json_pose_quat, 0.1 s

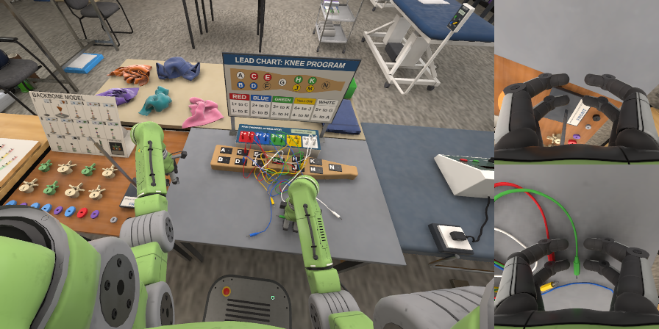R 401 -130 761, 1 0 -100, -100 9 -1, 19, tips 18 -18 131, 18 17 131, -18 18 131, -18 -18 132. L 492 363 843, 0 0 -100, -92 -39 0, 20, tips 19 18 131, 18 -18 130, -18 -18 131, -18 17 131. Base. Camera 104 10 1542, 57 6 -82, 11 -99 0
{"right": {"position": [0.401, -0.130, 0.761], "rotation": [0.002, -0.676, 0.737, -0.004], "gripper": 0.019, "thumb": [0.018, -0.018, 0.131], "index": [0.018, 0.017, 0.131], "middle": [-0.018, 0.018, 0.131], "ring": [-0.018, -0.018, 0.132]}, "left": {"position": [0.492, 0.363, 0.843], "rotation": [0.002, 0.833, -0.553, 0.000], "gripper": 0.020, "thumb": [0.019, 0.018, 0.131], "index": [0.018, -0.018, 0.130], "middle": [-0.018, -0.018, 0.131], "ring": [-0.018, 0.017, 0.131]}, "base": [0.000, 0.000, 0.000]}

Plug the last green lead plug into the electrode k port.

{"right": {"position": [0.399, -0.155, 0.764], "rotation": [-0.002, -0.675, 0.738, -0.001], "middle": [-0.018, 0.018, 0.130], "ring": [-0.018, -0.019, 0.132]}, "left": {"position": [0.492, 0.363, 0.844], "gripper": 0.019}}
